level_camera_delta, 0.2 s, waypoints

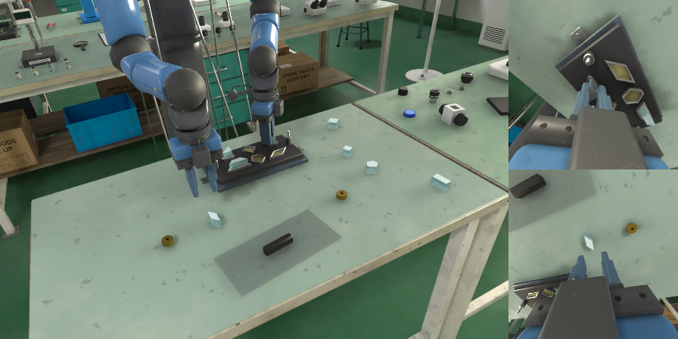R -145 488 648, 0 100 0, -92 0 -39, 31. L -2 543 932, 0 100 0, -33 0 -94, 18. Base. Camera 596, -4 57 82, 100 7 0

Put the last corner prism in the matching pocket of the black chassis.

R500500500 L500501500500499500513 B500500500
